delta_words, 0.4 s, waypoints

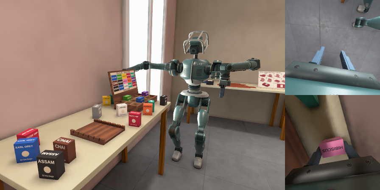R -196 331 1610, -11 98 -18, -85 0 52, 68. L 606 253 1167, -1 100 0, 55 1 83, 51. Base. Camera 405, 0 22 98, 100 -2 0

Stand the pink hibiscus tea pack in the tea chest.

R up 31 close 1 L right 0
